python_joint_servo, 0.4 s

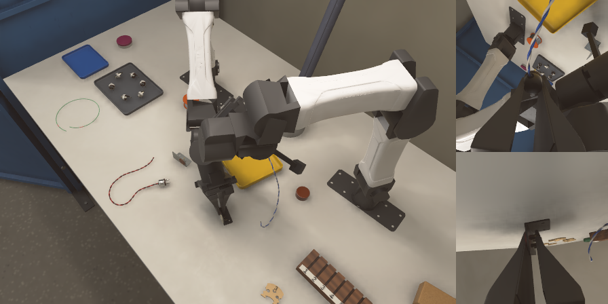R joints 47 18 120 -5 77 -12, 352 54 17, 32 67 -66, -90 43 0, 9. L joints 33 10 81 82 38 -45, 253 34 217, -37 -71 -61, 89 -6 -46, 17. Camera 601 319 787, -42 -40 -82, -69 72 0
right.servo_j([0.816, 0.317, 2.093, -0.087, 1.342, -0.211])
right.gripper.move(0.009)
left.servo_j([0.584, 0.173, 1.408, 1.423, 0.658, -0.780])
left.gripper.move(0.017)

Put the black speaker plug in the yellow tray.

right.servo_j([0.816, 0.319, 2.100, -0.092, 1.340, -0.211])
right.gripper.move(0.040)
left.gripper.move(0.007)
